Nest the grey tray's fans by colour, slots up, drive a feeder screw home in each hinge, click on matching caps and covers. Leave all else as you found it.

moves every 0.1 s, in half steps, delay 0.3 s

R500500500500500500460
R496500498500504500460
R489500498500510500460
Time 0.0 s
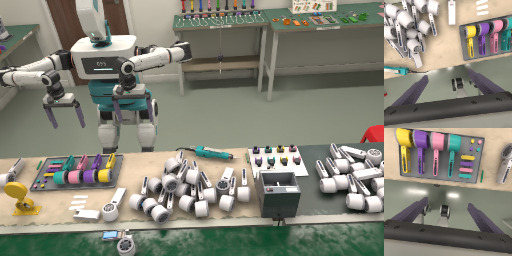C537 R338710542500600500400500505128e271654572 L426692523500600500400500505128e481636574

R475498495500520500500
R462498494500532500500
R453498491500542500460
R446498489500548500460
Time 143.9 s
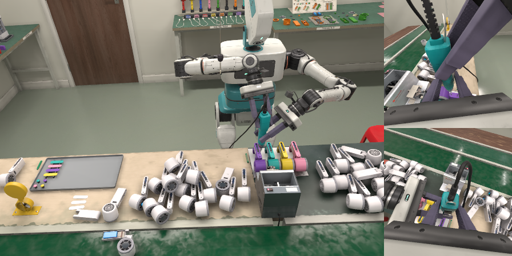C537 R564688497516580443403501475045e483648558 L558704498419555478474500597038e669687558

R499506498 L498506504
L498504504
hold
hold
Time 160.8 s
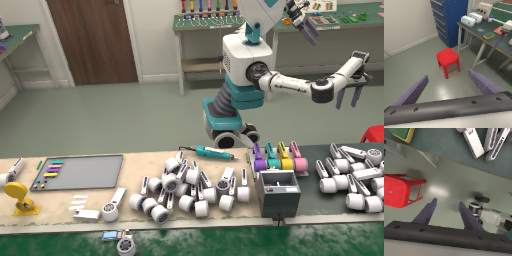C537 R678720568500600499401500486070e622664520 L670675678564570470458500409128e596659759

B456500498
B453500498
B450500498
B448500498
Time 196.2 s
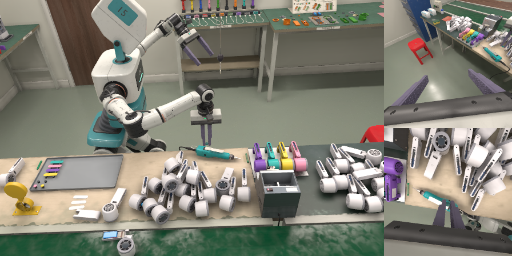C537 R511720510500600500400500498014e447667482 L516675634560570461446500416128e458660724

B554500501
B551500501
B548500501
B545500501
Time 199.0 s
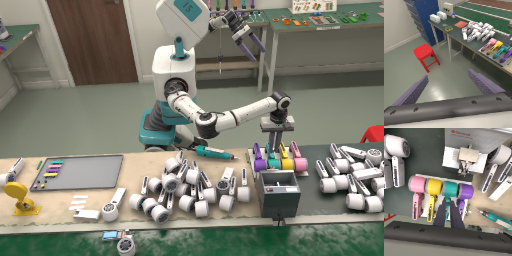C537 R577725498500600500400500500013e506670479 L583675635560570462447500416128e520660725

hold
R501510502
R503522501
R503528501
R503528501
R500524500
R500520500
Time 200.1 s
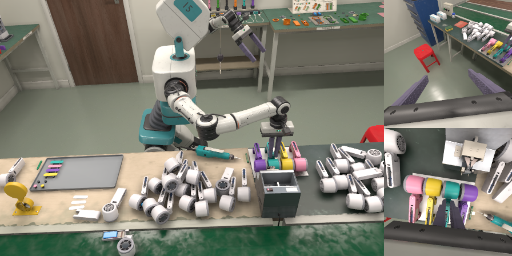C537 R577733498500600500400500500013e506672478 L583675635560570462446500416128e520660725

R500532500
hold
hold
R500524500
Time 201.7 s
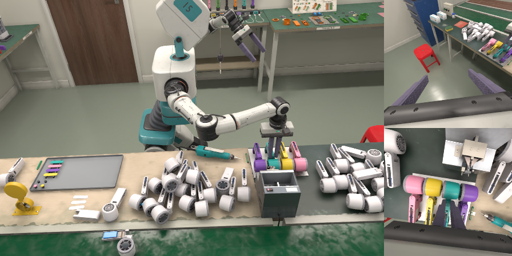C537 R577733498500600500400500500022e505672478 L583675635560570462446500416128e520660725

R499474503
R498462508
R496456515
R492460535
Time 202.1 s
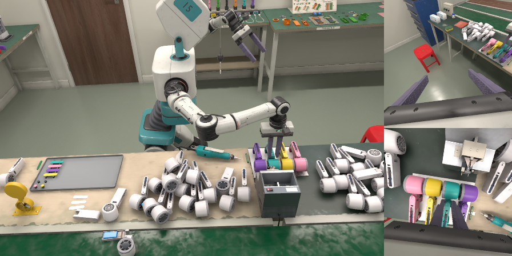C537 R577731498500600500400500500022e505672478 L583675635560570462446500416128e520660725

R490470548e506482505
R491480543500502500500
R492488530
R494496516
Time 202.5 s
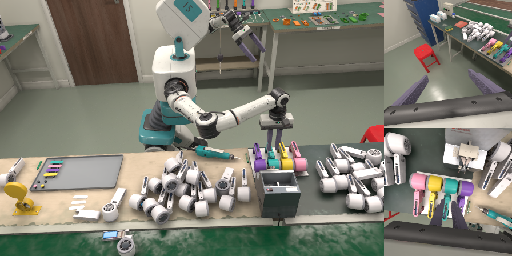C537 R576722504500600500400500500022e507669479 L583675635560570462447500416128e520660725

hold
hold
hold
hold
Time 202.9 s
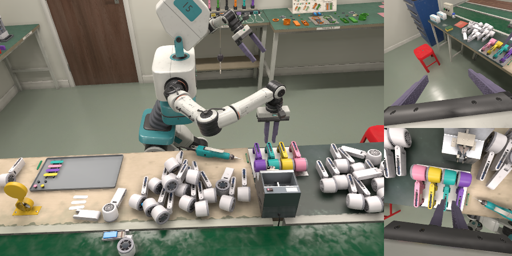C537 R575720509501600500400501501022e507668480 L583675635560570462447500416128e520660725

hold
R502502499
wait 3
B499500500
B496500500
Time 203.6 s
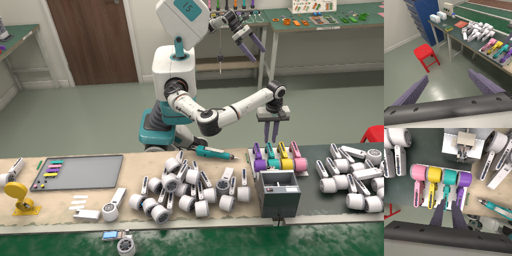C537 R575720509500600500400500501022e507668480 L583675635560570462446500416128e520660725

B491500500
B486500500
B482500499
B477500499
B472500500
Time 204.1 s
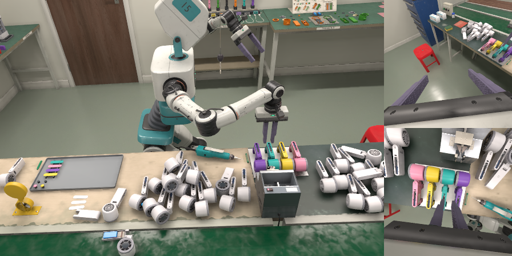C537 R571720509500600500400500501022e504668480 L579675635560570462446500416128e516660725

B468500500
B464500499
B460500499
B456500499
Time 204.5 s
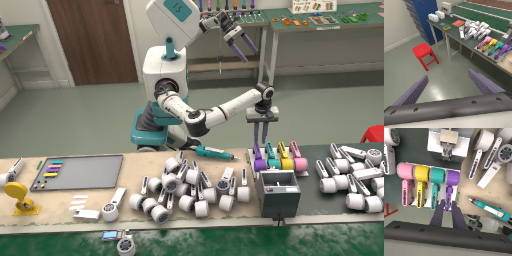C537 R561720509500600500400500501022e495668480 L569675635560570462446500416128e508660725

B452500499
B449500499
B446500499
B442500499
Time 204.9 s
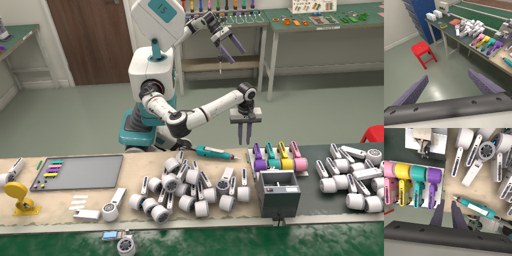C537 R543720508500600500400500501022e478668479 L551675634560570462446500416128e492660725

B439500499
B437500498
B434500498
B432500499
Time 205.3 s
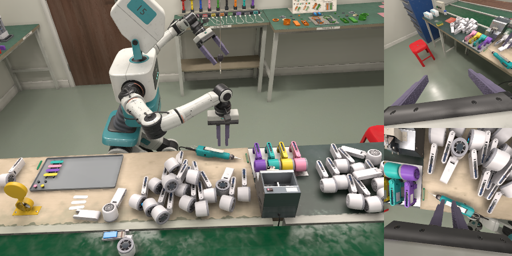C537 R515720508500600500400500501022e447668479 L524675634560570461446500416128e462660724

B430500499
B429500499
B427500498
B426501498
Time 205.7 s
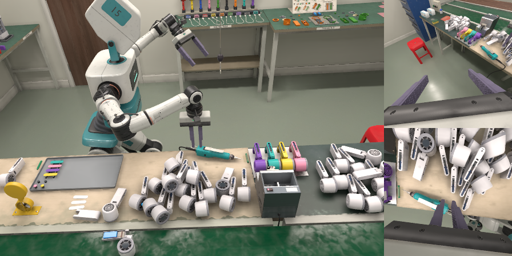C537 R485720508500600500400500502022e417668479 L494675634559570461445500416128e433660724

B426501498
B425500499
B425500499
R500500500 B425500499
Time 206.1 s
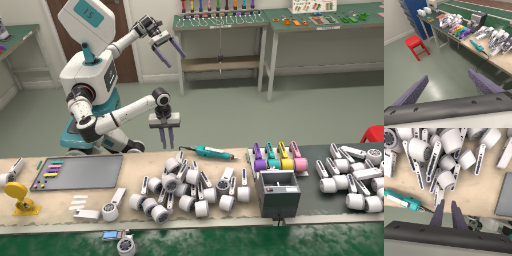C537 R452720507500600500400500502022e384668479 L462675633559570461445500416128e401660724

B426500498
B427500498
B427500498
B428500499
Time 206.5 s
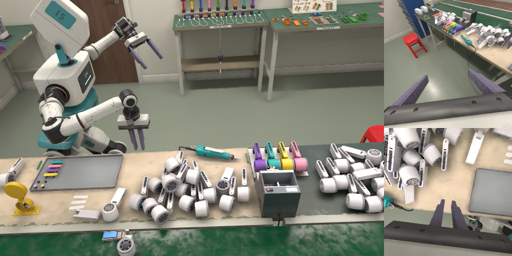C537 R419720507500600500400500503022e351668479 L430675633559570461445500417128e369660724

B430500499
B433500499
B435500498
B437500498
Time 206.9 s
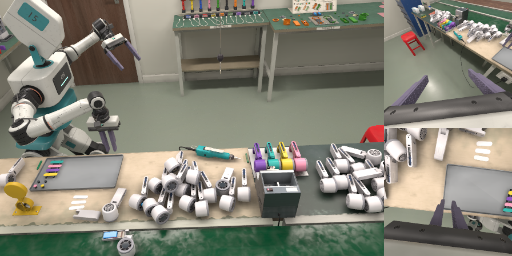C537 R387720507500600500400500503022e319668480 L398675633559570460444500417128e338660725

B440500499
B443500499
B446500499
B449500499
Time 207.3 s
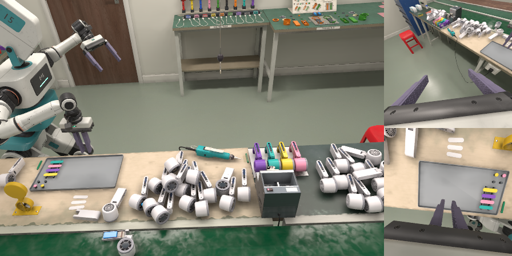C537 R359720507500600500400500504022e291668480 L371675633559570460444500417128e311660725

B452500499
B456500499
B461500499
B465500499
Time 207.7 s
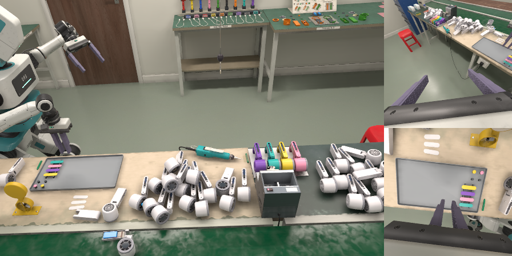C537 R336720508500600500400500504022e268668481 L348675633559570460444500417128e289660725

B469500500
B473500500
B477500499
B482500499
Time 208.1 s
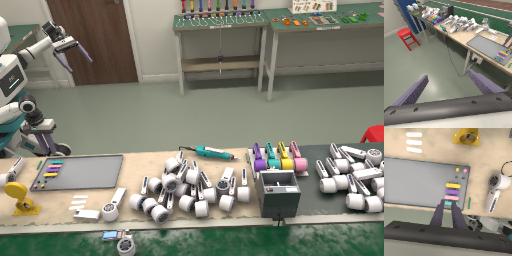C537 R320720508500600500400500504022e252668481 L332675633559570460444500417128e273660726

B487500500
B492500500
hold
hold
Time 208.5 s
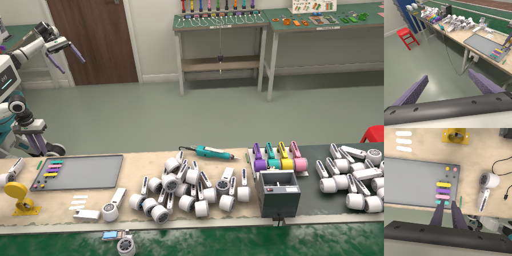C537 R312720508501600500400501504022e243668481 L324675634558570460443500418128e265660726

hold
hold
hold
R502506489
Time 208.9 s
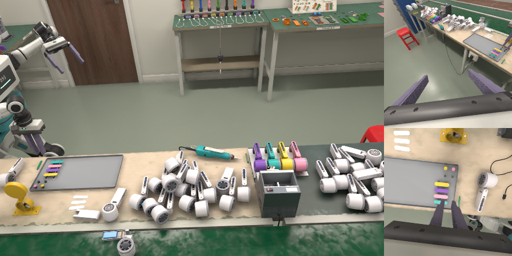C537 R311720508500600500400500504022e242668481 L324675634558570460443500418128e264660726

R505512475
R509522453500498500500
R511530434
R513536423500498500500
R515538419500496500500
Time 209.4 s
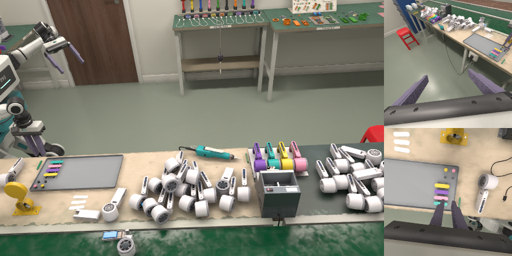C537 R312722504500600500400500504022e242669481 L324675634558570460443500418128e264660726

R515538419
R513534428499498498500
R510526447
R506516467497498499500
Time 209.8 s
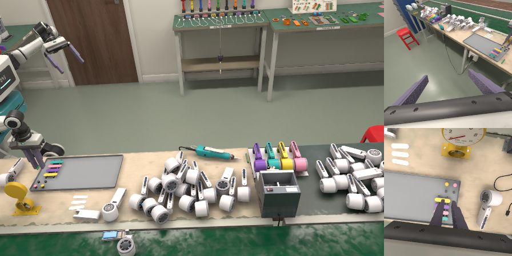C537 R315730488500600501400500502022e241672480 L323675634558570460443500418128e264660726

R504506485
R502500496
hold
hold
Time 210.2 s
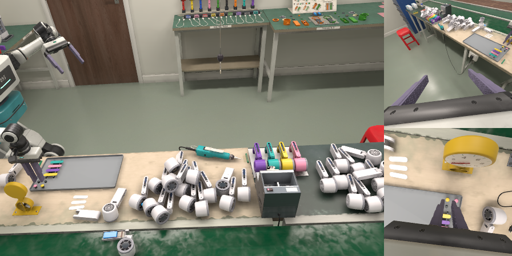C537 R316735477500600500400500501022e242673480 L324675634558570460443500418128e264660726

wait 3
R500508500
R501518502
R499530503503500501500
R499534503
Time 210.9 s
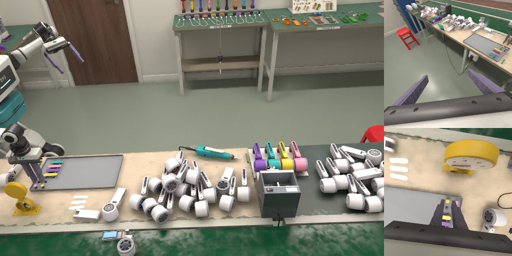C537 R317735477500600499400500501022e242673480 L324675634558570460443500418128e264660726

R501530502
R500520500
R500510500
hold
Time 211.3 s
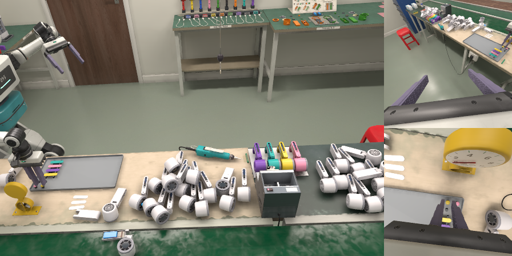C537 R317740478500600501400500501022e242675480 L324675634558570460443500418128e264660726

hold
R500500500500500500496
hold
hold
R500500500500500500496
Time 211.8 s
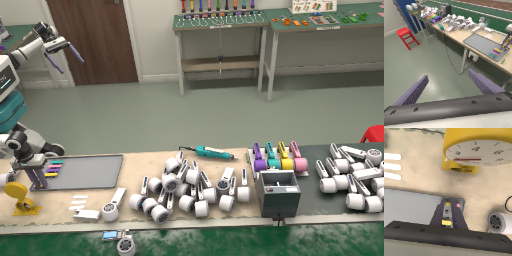C537 R317743478500600501400500501022e242675480 L324675634558570460443500418128e264660726

hold
R500500500500500500496
hold
R500500500500500500497
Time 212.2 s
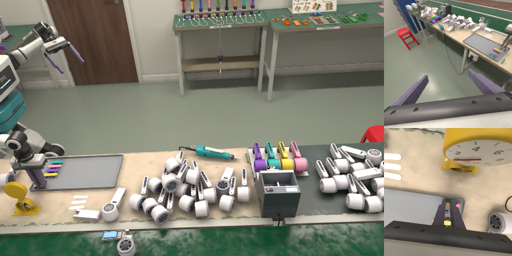C537 R317743478500600501400500501014e242675480 L324675634558570460443500418128e264660726

R500500500500500500497
R500500500500500500497
R500500500500500500497
R500500500500500500506
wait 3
R500486500
R500468500
R500440500
R499422506e505470504
R498428533
R497446563
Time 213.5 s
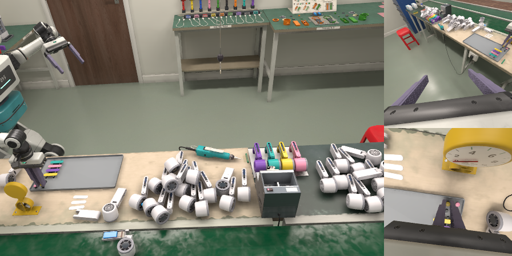C537 R317738478500600501400500501014e242674480 L324675634558570460443500418128e264660726

R496466583
R496478593
R495484595
R496486590
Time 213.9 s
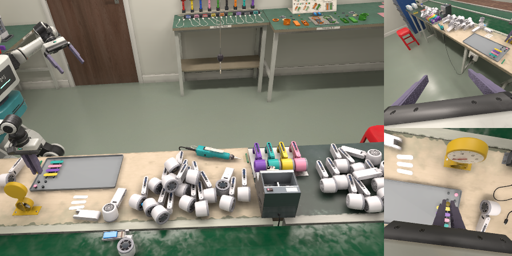C537 R316725484501600500400501501014e242669481 L324675634558570460443500418128e264659726

R497488566
R497492541
R499498520
hold
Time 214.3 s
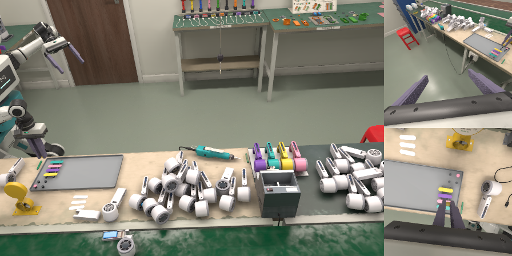C537 R315721506500600500400500500014e246668483 L324675634558570460443500418128e264659726

hold
hold
B501500500
B504500500
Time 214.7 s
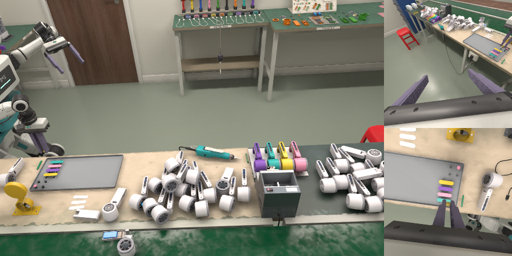C537 R315720510500600501400500501014e246668483 L324675634558570460443500418128e264659726

B509500500
B513500501
B518500501
B522500501
B526500501
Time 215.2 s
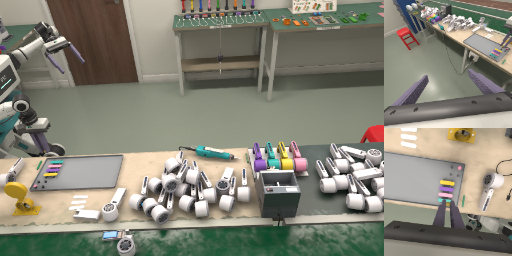C537 R318720510500600501400500501014e250668483 L326675633558570460443500418128e267659726

B530500501
B534500501
B538500501
B542500501
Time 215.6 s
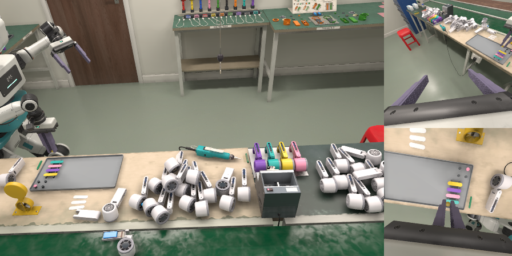C537 R328720510500600501400500500014e261668483 L336675634559570460444500417128e278659726

B546500502
B549500502
B553500502
B556500502
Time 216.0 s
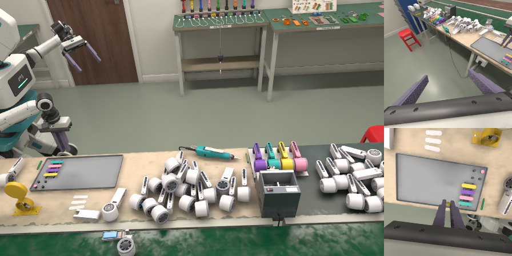C537 R346720510500600501400500500014e280668483 L353675634559570460444500417128e296659725

B559500502
B561500502
B563500502
B566500502
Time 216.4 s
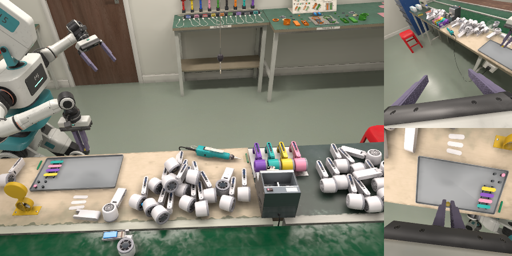C537 R370720510500600501400500499014e305668482 L377675634559570460444500417128e319659725

B568501503
B570501503
B571500503
B573500502
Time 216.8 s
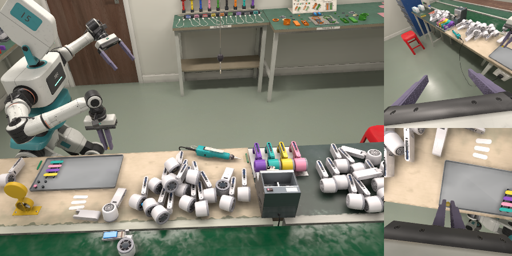C537 R399720510500600501400500499014e334668482 L404675634559570461445500416128e347659725

R500500500 B574500502
B575500503
B575500503
B575500503
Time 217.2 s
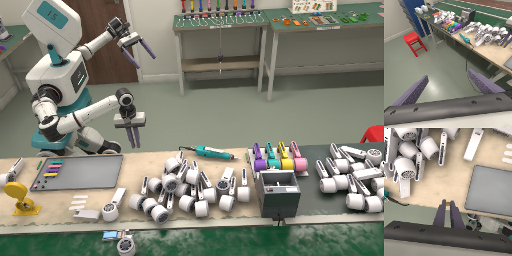C537 R431720511500600501400500498014e367668483 L436675635559570461446500416128e378659726

B575500502
B575500502
B575500503
B574501503
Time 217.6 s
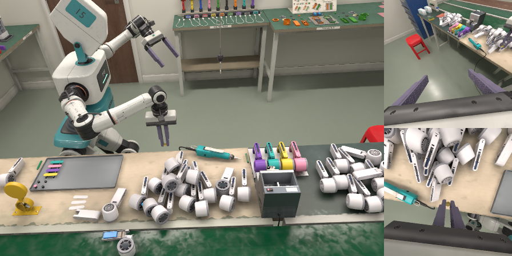C537 R465720512500600501400500497014e401668483 L468675636560570462446500416128e410659726

B572501503
B571500502
B570500502
B568500502
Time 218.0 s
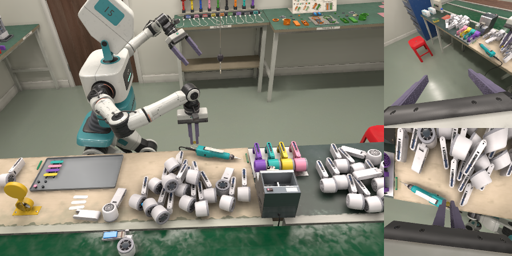C537 R498720514500600501400500496014e435668484 L501675638560570462447500415128e441659727

B565500503
B563500503
B561500502
B559500502
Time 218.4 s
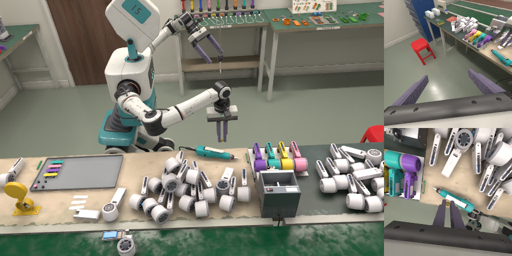C537 R529720515500600501400500495014e465668485 L531675639560570463448500415128e470659728

B555500502
B552500502
B549500502
B545500502
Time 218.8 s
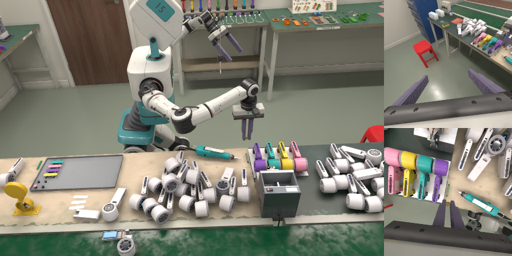C537 R553720516500600501400500495014e486668486 L554675640561570463448500414128e489659729

B541500501
B538500501
B534500501
B530500501
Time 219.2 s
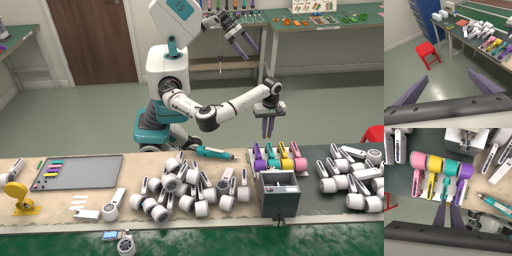C537 R577720518500600501400500494014e512668487 L578675642561571463449500414128e514659730

B525500501
B521500501
B517500501
B513500500
